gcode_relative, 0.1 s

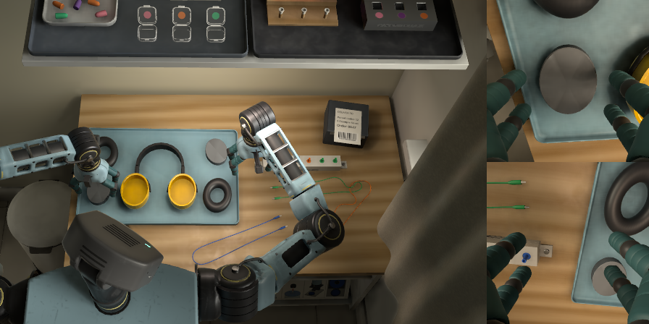R 496 -313 865, -1 0 -100, -10 99 0, 74, tips 19 -45 131, 19 45 131, -19 45 131, -19 -45 131. L 471 101 805, 0 0 -100, -13 -99 0, 74, tips 19 45 131, 19 -45 131, -19 -45 131, -19 45 131. Base. Camera -291 -157 2345, 47 -8 -88, -6 -100 6

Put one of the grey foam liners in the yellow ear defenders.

T1 G91 G1 X15.9 Y15.3 Z-4.5 A-0.3 B-0.2 C0.5 S73.7
T2 G91 G1 X0.0 Y0.0 Z0.0 A0.0 B0.0 C0.0 S74.1
